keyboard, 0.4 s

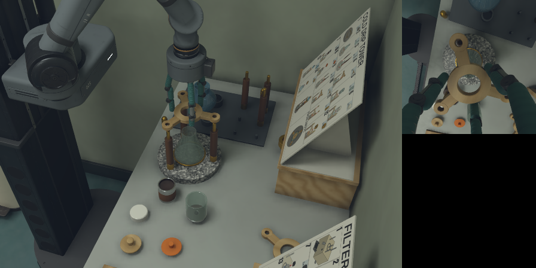R -35 885 957, 0 100 0, 73 0 69, 78. Camera 1852, 0 72 70, 100 0 0

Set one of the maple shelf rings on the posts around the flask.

> f10 q1 x6
